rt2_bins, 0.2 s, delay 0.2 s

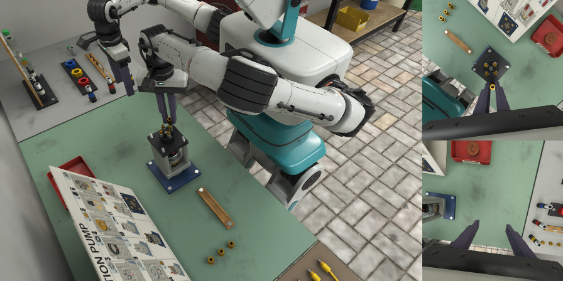R 377 -361 192, 0 0 -100, 4 -100 0, 77. L 333 -122 201, 0 0 -100, 78 -63 0, 14. Base. Camera 574 458 815, -36 -54 -76, -82 57 -1

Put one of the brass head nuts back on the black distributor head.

0 128 128 128 128 128 128 101 128 128 124 128 128 128 255 128 128 128
